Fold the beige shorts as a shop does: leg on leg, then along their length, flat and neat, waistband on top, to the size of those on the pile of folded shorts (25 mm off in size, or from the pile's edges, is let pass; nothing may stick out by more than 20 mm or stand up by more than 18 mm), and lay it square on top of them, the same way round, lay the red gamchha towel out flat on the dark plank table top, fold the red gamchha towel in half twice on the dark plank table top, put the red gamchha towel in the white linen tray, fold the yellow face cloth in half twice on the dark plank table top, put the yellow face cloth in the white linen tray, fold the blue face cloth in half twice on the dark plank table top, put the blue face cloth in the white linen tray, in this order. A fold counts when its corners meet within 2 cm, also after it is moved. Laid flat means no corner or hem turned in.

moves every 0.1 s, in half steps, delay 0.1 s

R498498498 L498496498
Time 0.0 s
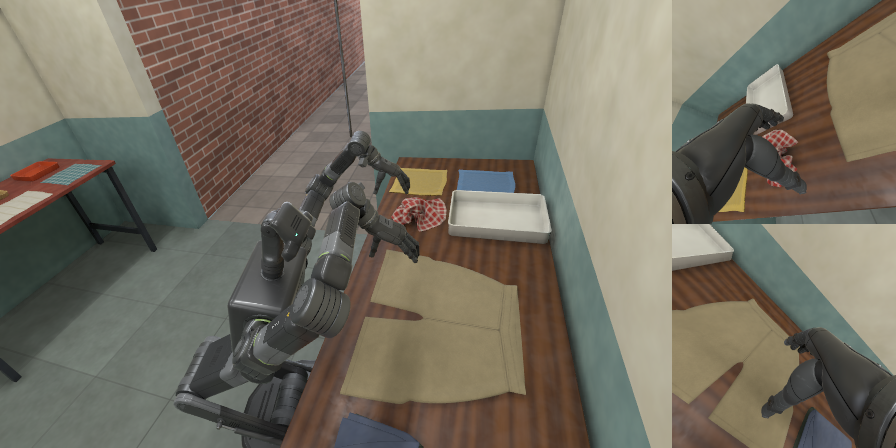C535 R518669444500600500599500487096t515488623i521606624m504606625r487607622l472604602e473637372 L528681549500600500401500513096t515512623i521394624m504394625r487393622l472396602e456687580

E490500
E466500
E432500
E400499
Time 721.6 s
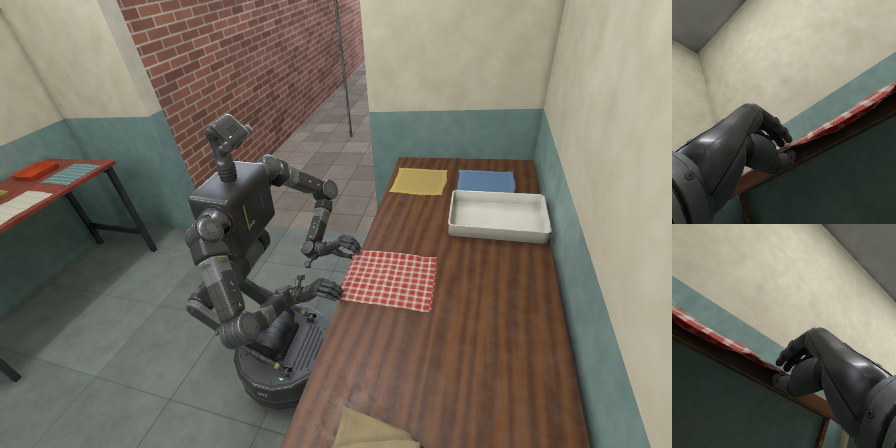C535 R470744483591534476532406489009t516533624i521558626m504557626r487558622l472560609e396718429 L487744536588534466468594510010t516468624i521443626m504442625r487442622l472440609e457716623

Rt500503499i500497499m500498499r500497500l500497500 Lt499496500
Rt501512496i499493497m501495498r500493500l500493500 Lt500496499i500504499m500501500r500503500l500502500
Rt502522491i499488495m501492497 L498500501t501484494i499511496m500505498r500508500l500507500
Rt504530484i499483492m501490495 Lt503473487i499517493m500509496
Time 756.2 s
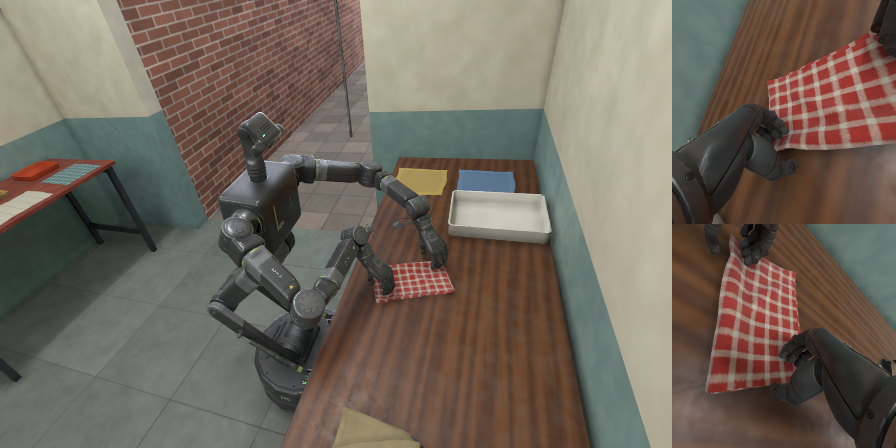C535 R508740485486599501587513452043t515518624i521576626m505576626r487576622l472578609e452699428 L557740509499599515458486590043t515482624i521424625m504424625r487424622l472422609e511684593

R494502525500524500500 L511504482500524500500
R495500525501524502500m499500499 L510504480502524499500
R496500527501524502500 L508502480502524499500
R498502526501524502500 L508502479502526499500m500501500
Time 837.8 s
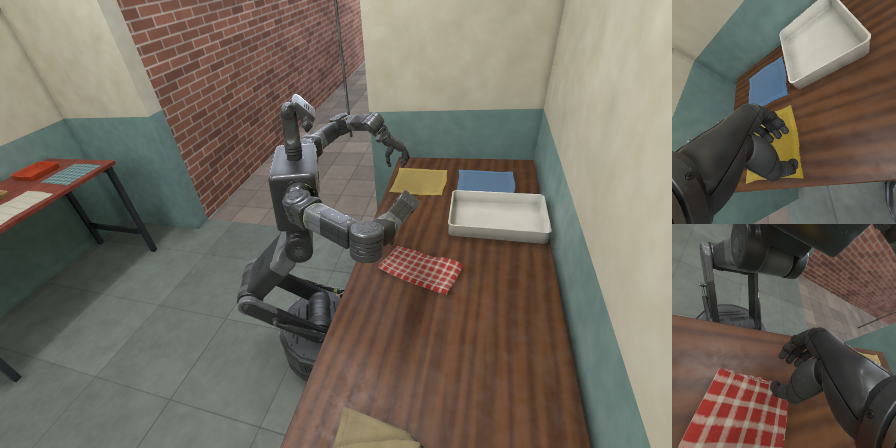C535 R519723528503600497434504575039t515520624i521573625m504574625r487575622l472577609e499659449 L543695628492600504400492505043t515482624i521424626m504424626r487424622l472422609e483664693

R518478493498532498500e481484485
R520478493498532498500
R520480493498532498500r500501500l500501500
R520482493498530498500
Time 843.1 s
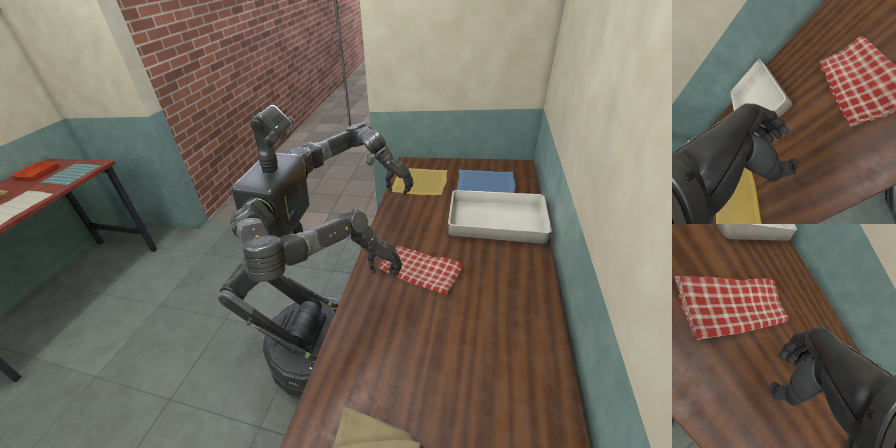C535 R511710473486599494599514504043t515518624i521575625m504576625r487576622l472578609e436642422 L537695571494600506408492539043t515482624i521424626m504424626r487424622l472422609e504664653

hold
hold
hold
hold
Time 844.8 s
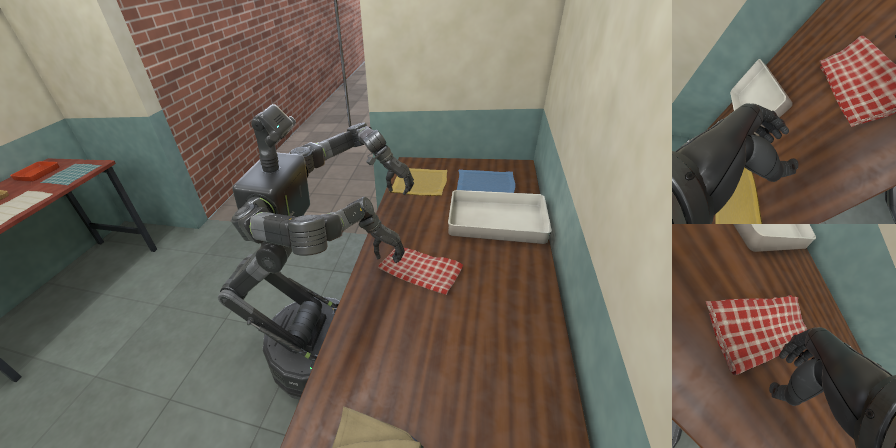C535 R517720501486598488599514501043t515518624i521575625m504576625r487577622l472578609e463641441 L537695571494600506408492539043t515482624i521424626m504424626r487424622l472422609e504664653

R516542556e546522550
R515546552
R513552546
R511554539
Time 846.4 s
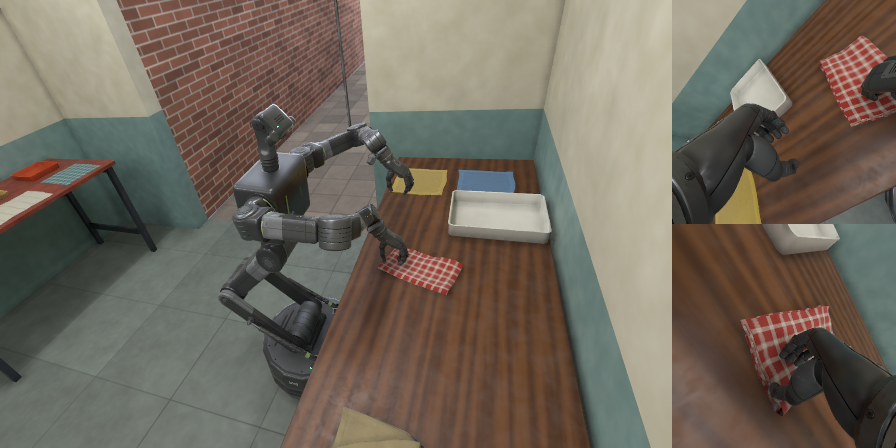C535 R523739519487598488599514500043t515518624i521575625m504576625r487577622l472578609e478654457 L537695571494600506408492539043t515482624i521424626m504424626r487424622l472422609e504664653

hold
R497502499
hold
hold
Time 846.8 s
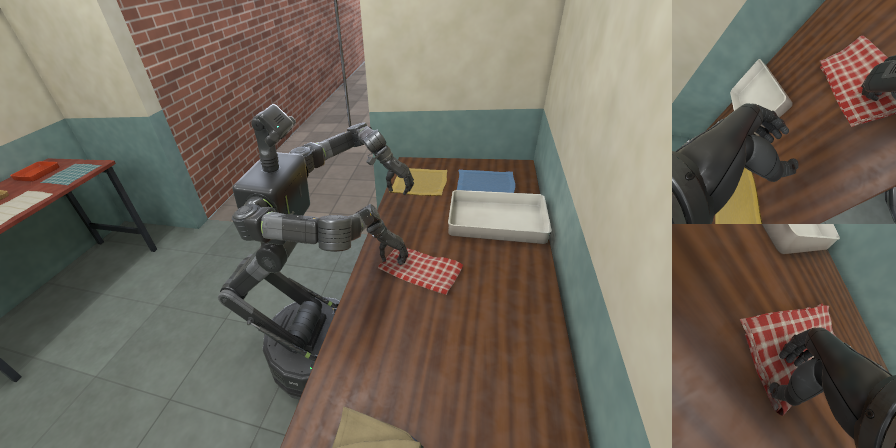C535 R522740518487598488599514500043t515518624i521575625m504576625r487576622l472578609e478655457 L537695571494600506408492539043t515482624i521424626m504424626r487424622l472422609e504664653

R497500499
R497502499
Ri501501501
hold
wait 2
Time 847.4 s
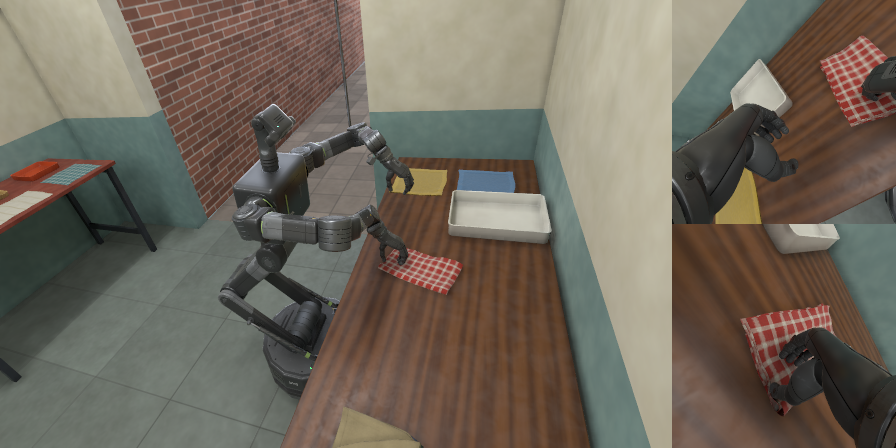C535 R523740518487598488599513500042t515518624i521575626m504576625r487577622l472578609e478655457 L537695571494600506408492539043t515482624i521424626m504424626r487424622l472422609e504664653

B499500500
Ri500502500 B498500500
B496499500
Ri501502500 B495499500
Ri501501500 B494499500
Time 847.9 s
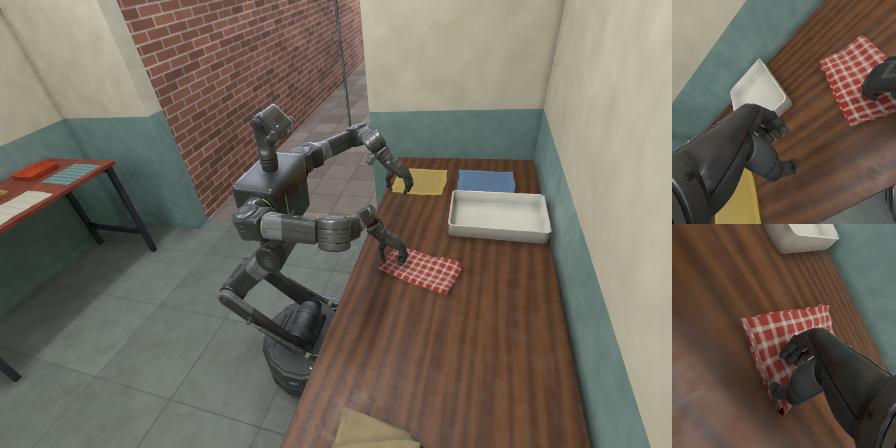C535 R522740518487598488599513500043t515518624i521576626m504576625r487576622l472578609e477655457 L537695571494600506408492539043t515482624i521424626m504424626r487424622l472422609e503664653

B493499500
Ri500499500 B492499500
Ri500498500 B491499500
Ri500497500 B490498500
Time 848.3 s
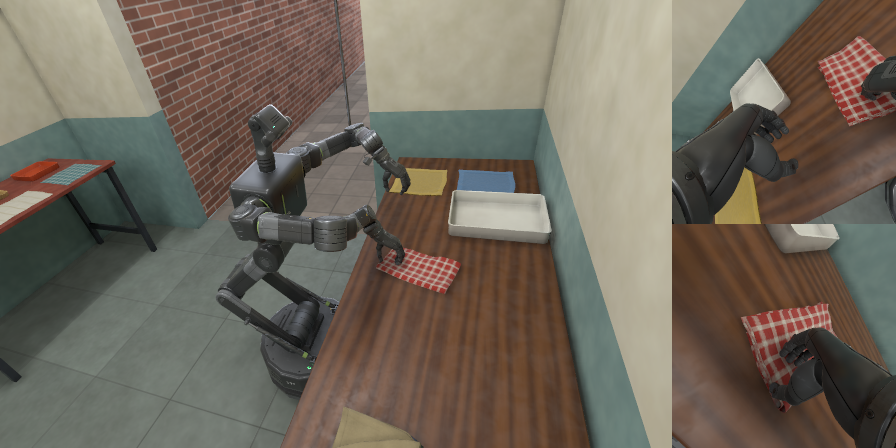C535 R519740519487598488599513500044t515518624i521578626m504576625r487576622l472578609e474655457 L534695571494600506408492539043t515482624i521424626m504424626r487424622l472422609e500664654

Ri500497500 B490498500
Ri500497500 B490498500
Ri500497500 B490499500
B489498500
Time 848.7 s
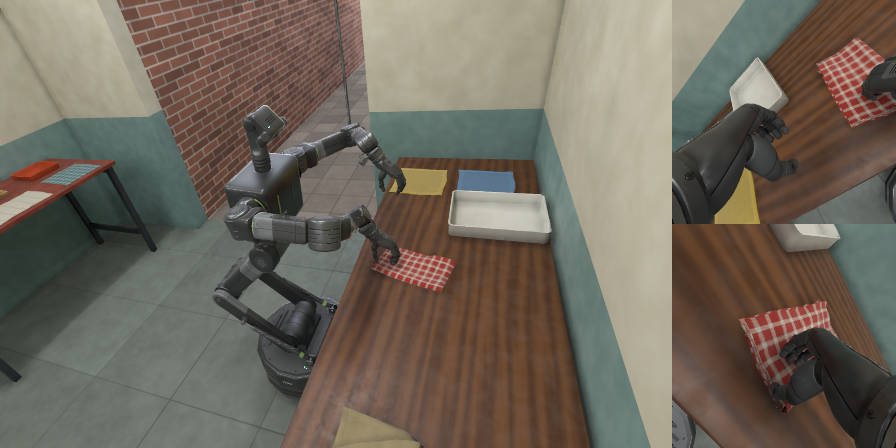C535 R515740519487598488599513500043t515518624i521577626m504576625r487576622l472578609e470655458 L529695572494600506408492539043t515482624i521424626m504424626r487424622l472422609e496664654

B489498500
Ri500498500 B490498500
B490499500
B491499500
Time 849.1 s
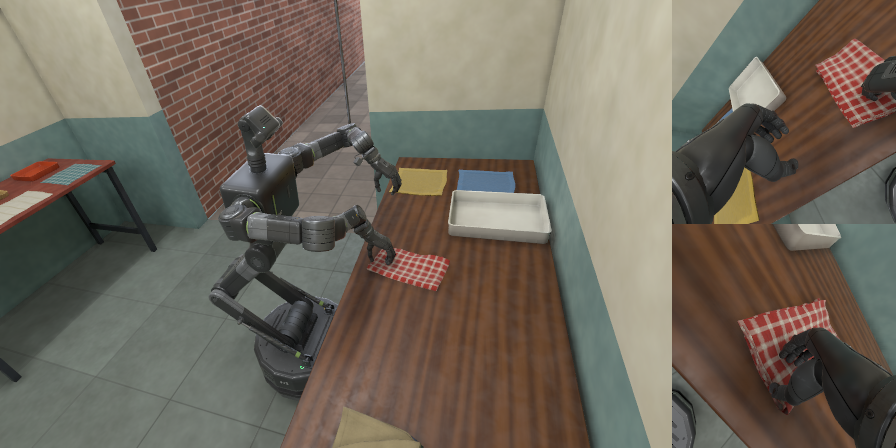C535 R510740520487598488599513500043t515518624i521576626m504576625r487577622l472578609e465655459 L525695573494600506408492539043t515482624i521424626m504424626r487424622l472422609e491664655

B492499500
Ri501498499 B493499500
B493499500
Ri501499500 B494499500
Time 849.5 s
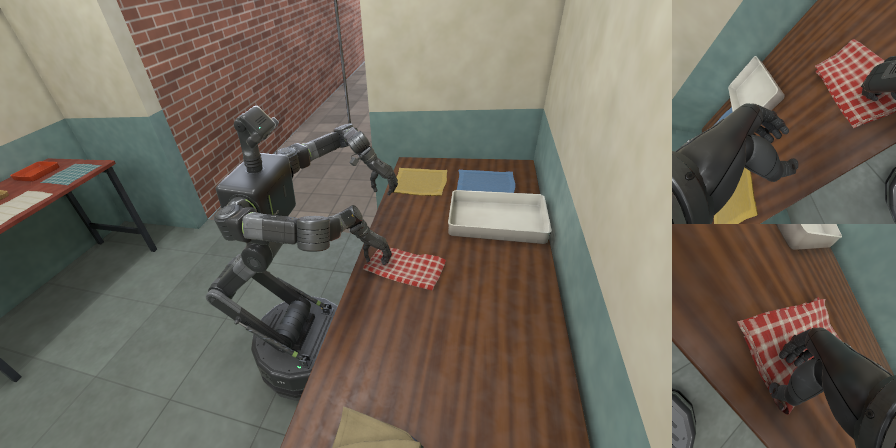C535 R507740521487598488599513500043t515518624i521575625m504576625r487577622l472578609e462655459 L521695574494600506408492539043t515482624i521424626m504424626r487424622l472422609e488664656

B495499500
B497499500
Ri499500500 B498500500
hold
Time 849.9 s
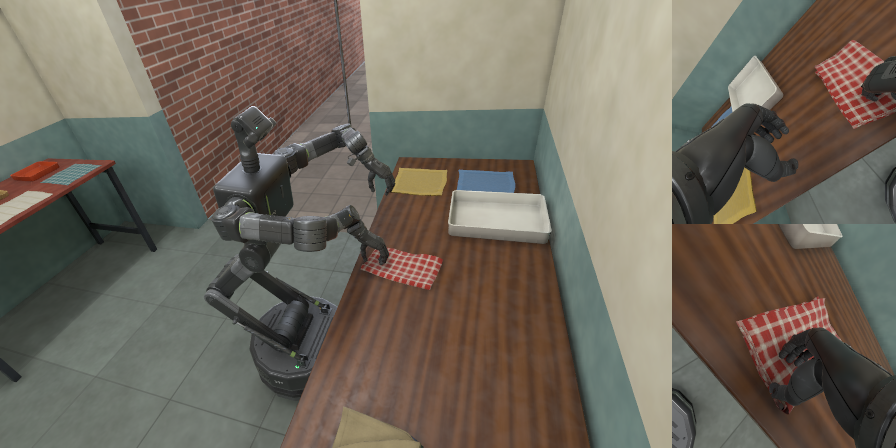C535 R504740521487598488599513500043t515518624i522575625m504576625r487577622l472578609e460655460 L519695574494600506408492539043t515482624i521424626m504424626r487424622l472422609e485664656

hold
B498499500
B497499500
Ri501501500 B495499500
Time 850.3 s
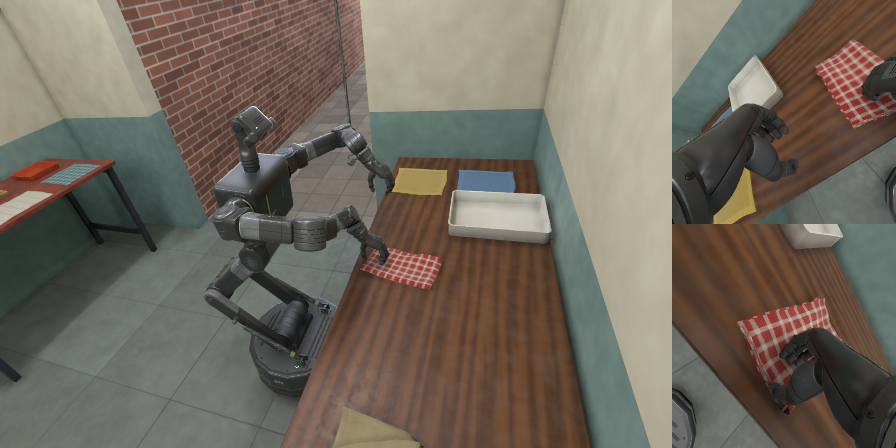C535 R504740521487598488599513500043t515518624i521575625m504576625r487577622l472578609e459655460 L519695574493600506408492539043t515482624i521424626m504424626r487424622l472422609e485664656

B494499500
B493499500
Ri500499501 B493499500
B492499500
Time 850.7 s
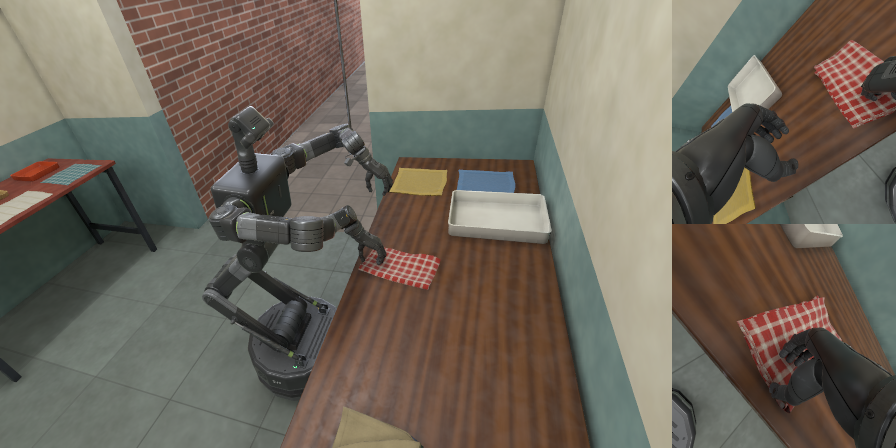C535 R501740522487598488599513500044t515518624i521577625m504576625r487577622l472578609e457655460 L516695574494600506408492539043t515482624i521424626m504424626r487424622l472422609e483664656

Ri500498501 B491499500
Ri500497500 B490498500
B490498500
Ri500497499 B490498500
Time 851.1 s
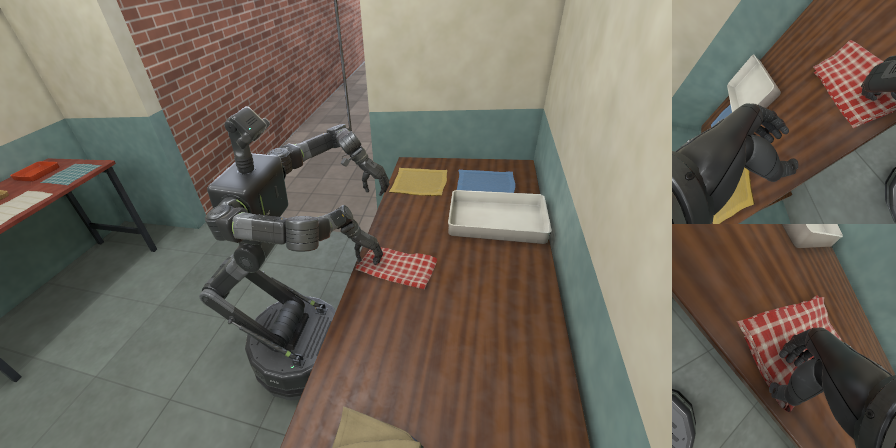C535 R498740522487598488599513500044t515518624i521577626m504576625r487577622l472578609e453655461 L513695575494600506408492539043t515482624i521424626m504424626r487424622l472422609e479664657

B489499500
B489498500
B490498500
Ri501499500 B490498500
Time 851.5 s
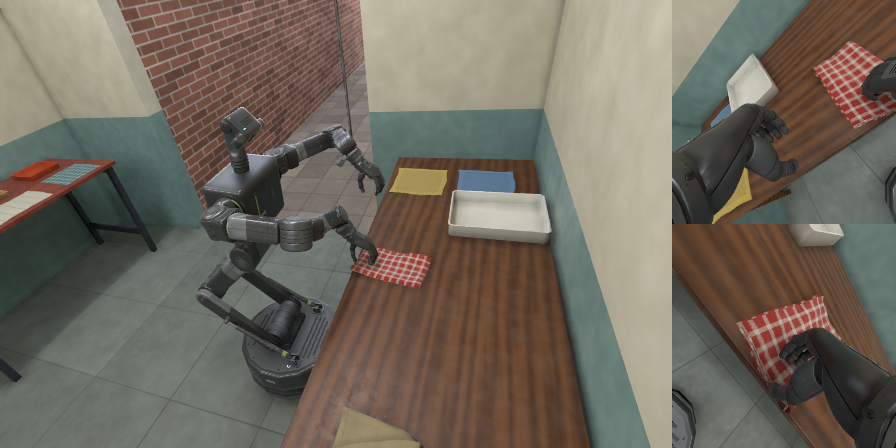C535 R493740523487598488599513500043t515518624i521575625m504576625r487577622l472578609e448655462 L508695576494600506408492539043t515482624i521424626m504424626r487424622l472422609e474664658

B490499500
B491499500
B493499500
B493499500
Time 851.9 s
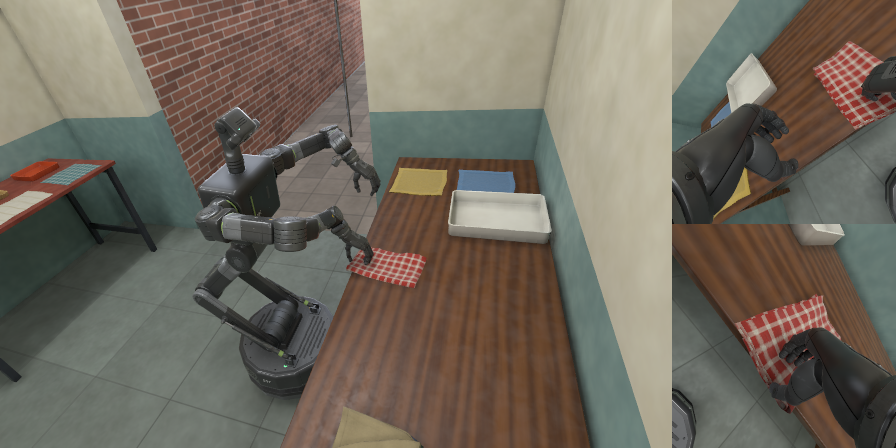C535 R489740524487598488599513500043t515518624i521575625m504576625r487577622l472578609e444655462 L504695576494600506408492539043t515482624i521424626m504424626r487424622l472422609e470664658

Ri500499501 B494499500
B495499500
Ri500499500 B497499500
B498500500
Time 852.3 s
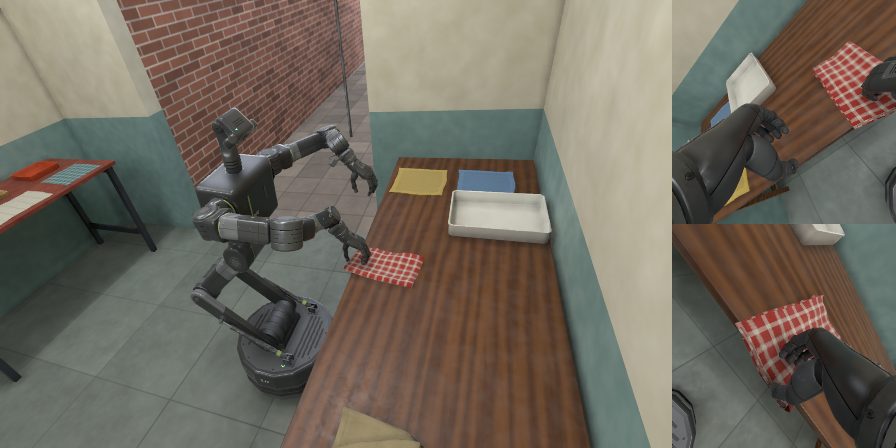C535 R487740524487598488599513500043t515518624i521576626m504576625r487576622l472578609e442655463 L501695577494600506408492539043t515482624i521424626m504424626r487424622l472422609e468664659

hold
hold
hold
hold
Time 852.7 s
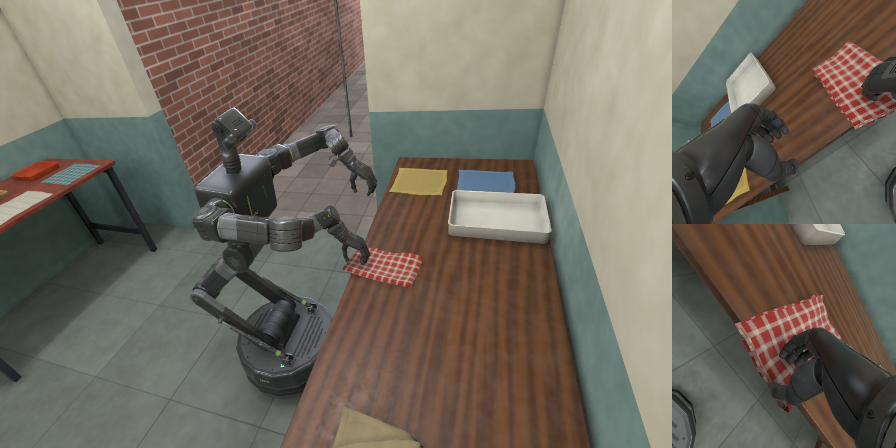C535 R486740524487598488599513500043t515518624i521575625m504576625r487577622l472578609e441655463 L501695577494600506408492539043t515482624i521424626m504424626r487424622l472422609e467664659

R497498499500500500500
R497498497500498500500i499500500
R494500496500496500500
R493500492500494500500
R492500488500490500500
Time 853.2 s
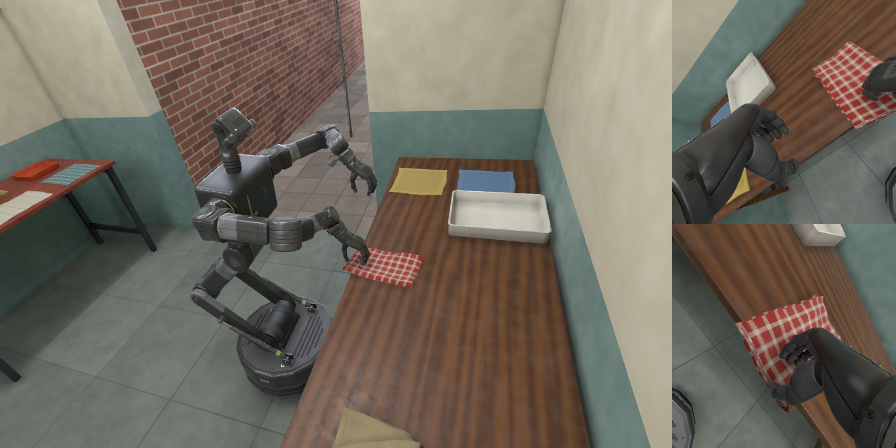C535 R486740524487598487599513502043t515518624i520575625m504576625r487577622l472578609e441655462 L501695577494600506408492539043t515482624i521424626m504424626r487424622l472422609e467664659

R489500487500490500500i501500500
R489500487500488500500
R490500489500490500500
R490500489500488500500
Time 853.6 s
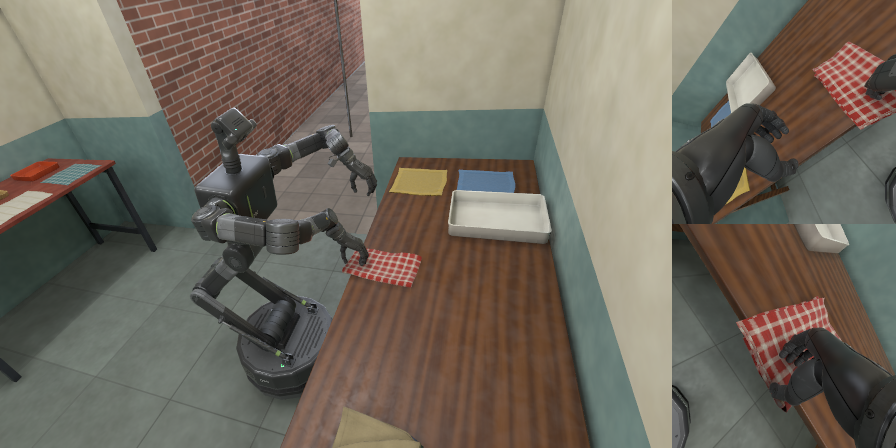C535 R484740522489598487599513509043t515518624i521576625m504576625r487577622l472578609e439655459 L501695577494600506408492539043t515482624i521424626m504424626r487424622l472422609e467664659

R490500489501488502500
R489500487501490502500i500500501
R492500488500492500500
R493500492500492500500
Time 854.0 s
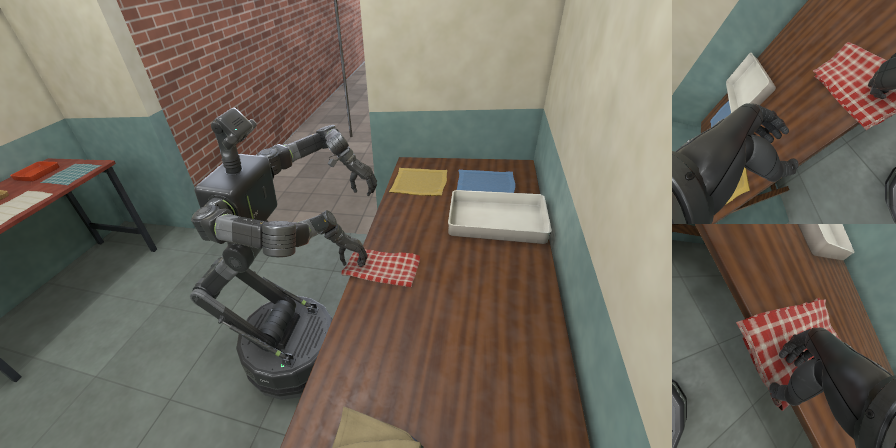C535 R483740520489598486598513516043t515518624i521576626m504576625r487577622l472578609e437654456 L501695577494600506408492539043t515482624i521424626m504424626r487424622l472422609e467664659

hold
hold
Ri499499499
hold
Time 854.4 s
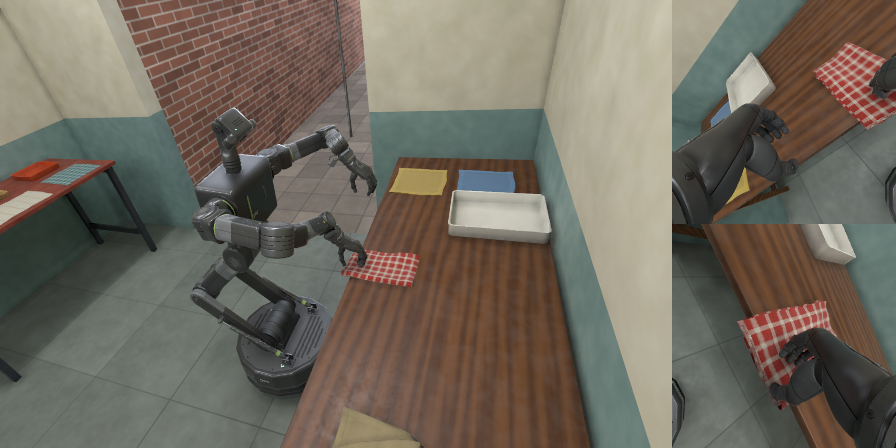C535 R483740519490598486597512519043t515518624i521577626m504576625r487576622l472578609e436654455 L501695577494600506408492539043t515482624i521424626m504424626r487424622l472422609e467664659

Ri500499499
R497500497i500499500
hold
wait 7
L490512495496498499500
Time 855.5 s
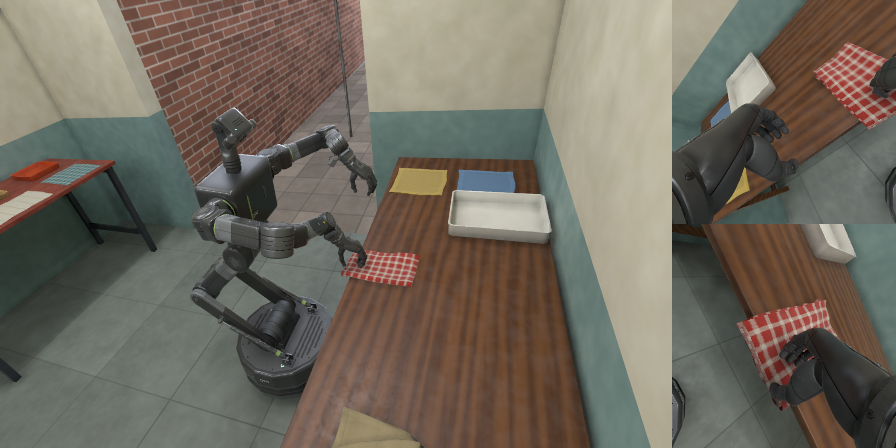C535 R483740519490598486597513519043t515518624i521576625m504576625r487576622l472578609e436654455 L501695577494600506408492539043t515482624i521424626m504424626r487424622l472422609e467664659

Ri501500500 L479528488492496496500
L467546483487492494500
L459558478482490491500
L458564476480492490500
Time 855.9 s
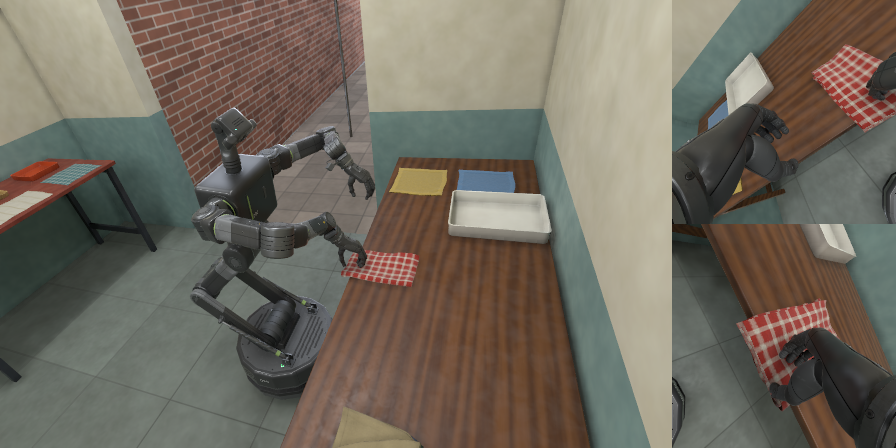C535 R483740519490598486597513519043t515518624i521575625m504576625r487577622l472578609e436654455 L498700575496600502407495537043t515482624i521424626m504424626r487424622l472422609e466666660

L460564473479494488500r500499500
L465560471480494485500
L470554472482496485500
L475550470484498484500
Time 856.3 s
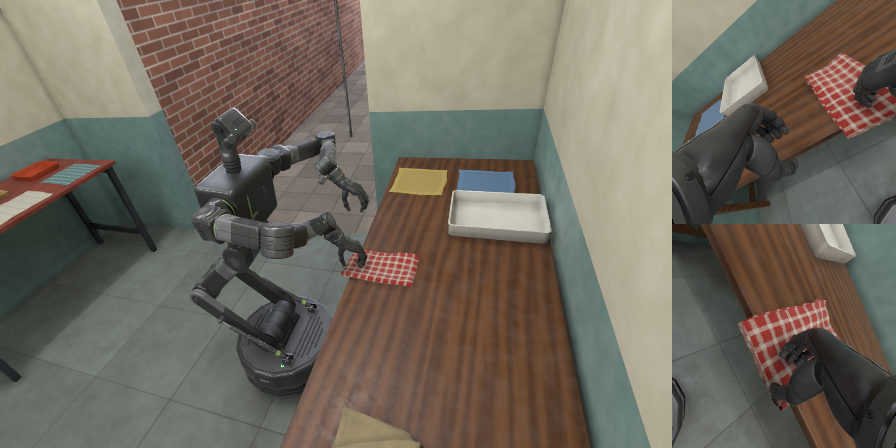C535 R483740519490598486597513519043t515518624i521576625m504576625r487577622l472578609e436654455 L491713570504599488406508532043t515482624i521424626m504424626r487424622l472422609e463674662

L479548469484500482500t500501500l500499500
Ri499500501 L483546468483500480500e497542490
L484544470484502478500i500499500m500499500r500499500
L484542470484502476500
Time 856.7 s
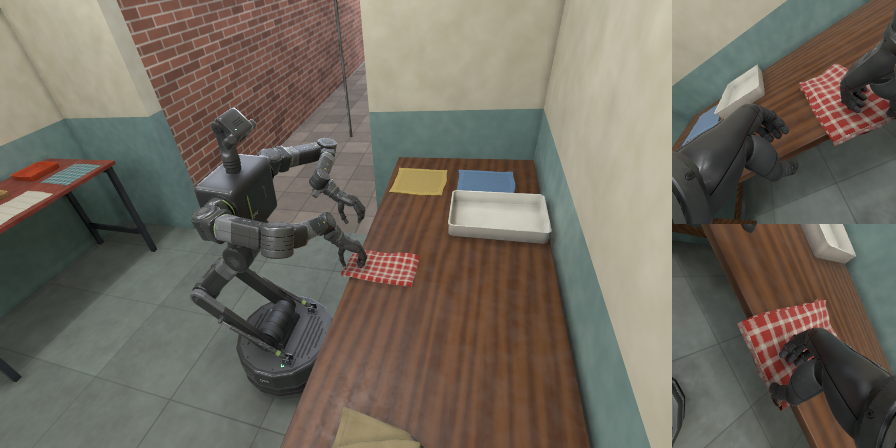C535 R483740519490598486597513519043t515518624i521576625m504576625r487577622l472578609e436654455 L487723563515596477407522530043t514483624i521424626m504424626r487423622l472421609e462682661

L484542470483502474500t501501500l500499500
L484538471483502474500
Ri500500499 L484536471485504473500t500501500
L485534473487504473500
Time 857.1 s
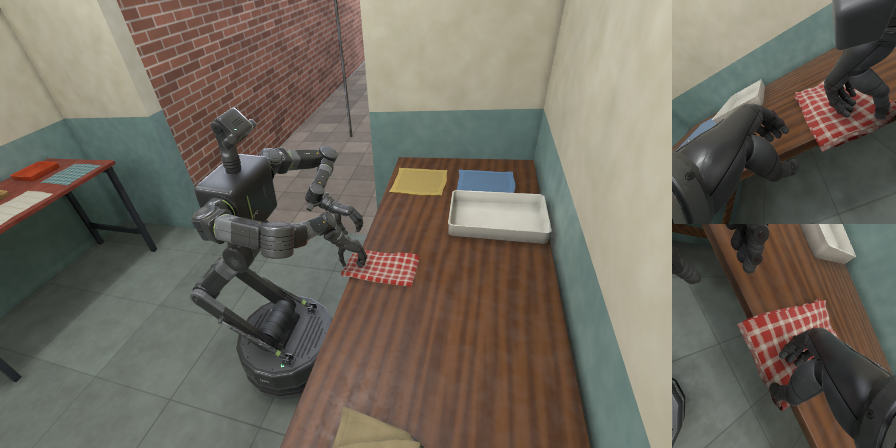C535 R483740519490598486597513519043t515518624i520575626m504576625r487576622l472578609e436654455 L485731557530589466413540527045t515483624i521423626m504423626r487423622l472421609e460693659

Ri501500499 L485532473487504473500i500499500m500499500r500499500
Ri501500500 L485528473487502473500e487544481
L487524475487502473500e489540480
L488522477489502472500
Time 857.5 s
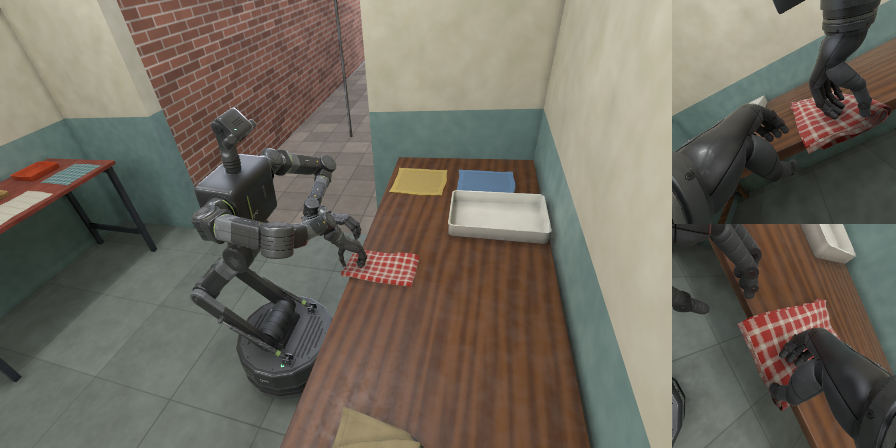C535 R483740519490598486597513519043t515518624i521576625m504576625r487576622l472578609e436654455 L483737552544579458422557525046t515484624i521422626m504422626r487422622l472420609e457702656

L487522479489502474500t500501500l501499500
L487520481489502474500
L487520479489502474500
L487518481489502474500
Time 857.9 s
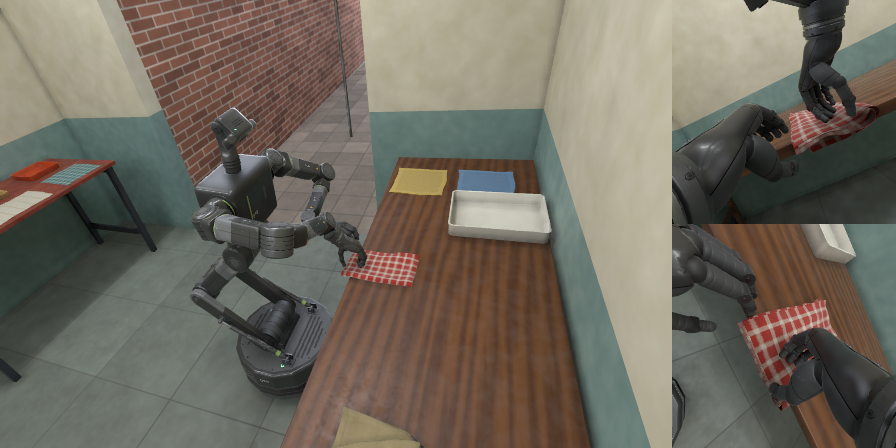C535 R483740519490598486597513519043t515518624i521576625m504576625r487577622l472578609e436654455 L481741548557567451434572521047t515484624i521422625m504422626r487422622l473419609e454710652

L487516481489502474500i500499500m500499500r500499500
Ri500500501 L488516483489502474500
L488516483489502472500
L489514485491502471500e497524472
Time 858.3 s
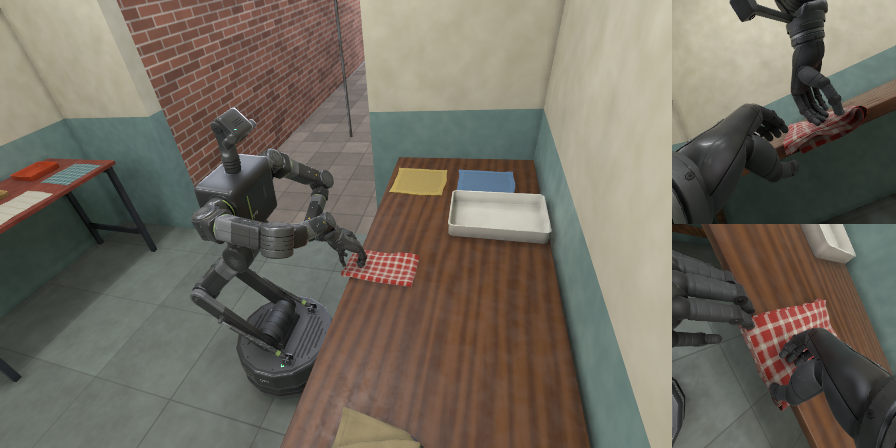C535 R483740519490598486597513519043t515518624i521576625m504576625r487576622l472578609e436654455 L479744544567552446448584516048t515485624i521422625m504421626r487421622l473419609e451717647

L489510487491502473500
L490506489493502479500
L493504492495502485500
Ri500501500
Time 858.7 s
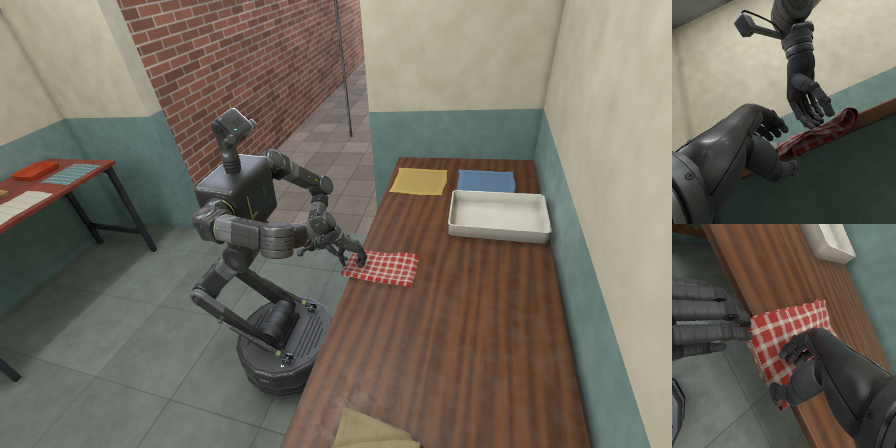C535 R483740519490598486597513519043t515518624i521575626m504576625r487576622l472578609e436654455 L478746541574536443464593511048t515485624i521421625m504421626r487421622l473419609e450721642

L497500499499500496500
Ri500501499
hold
L500498500
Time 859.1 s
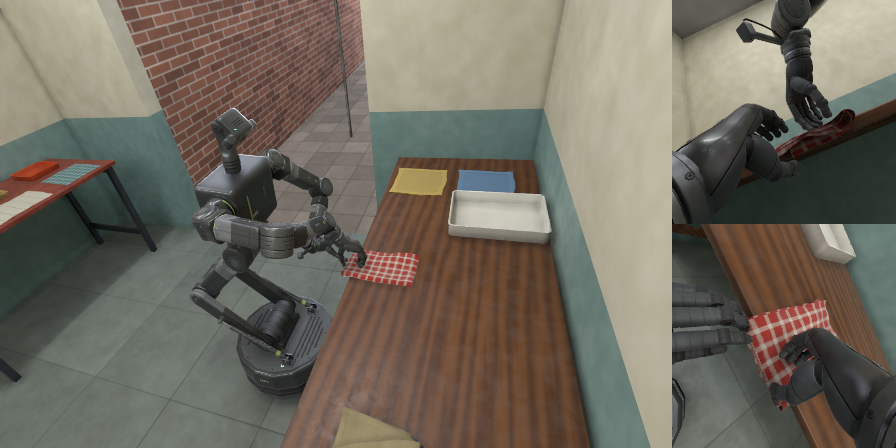C535 R483740519490598486597513519043t515518624i521576625m504576625r487577622l472578609e436654455 L477747540575532442468594510048t515485624i521421625m504421626r487421622l473419609e450722641

hold
hold
L501498502
Ri500500501
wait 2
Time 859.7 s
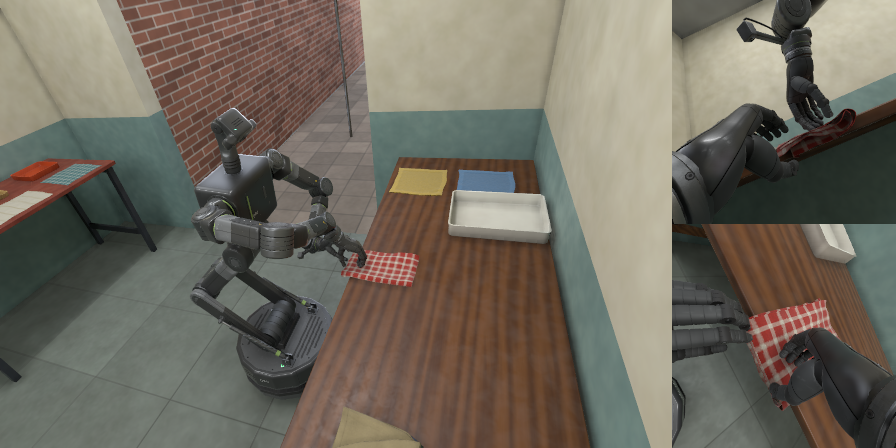C535 R483740519490598486597513519043t515518624i521576625m504576625r487576622l472578609e436654455 L478747541575532442468594510048t515485624i521421625m504421626r487421622l473419609e450722641

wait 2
L498502492
L498506486
L497510478
L498512473
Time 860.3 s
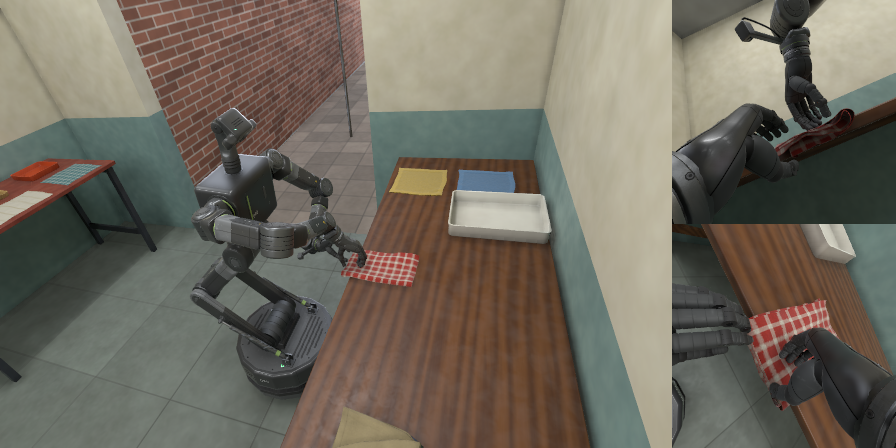C535 R483740519490598486597513519043t515518624i521576626m504576625r487577622l472578609e436654455 L477747540575532442468594510048t515485624i521421625m504421626r487421622l473419609e450723640

L500510475
L505506477
L515502480
L522498482
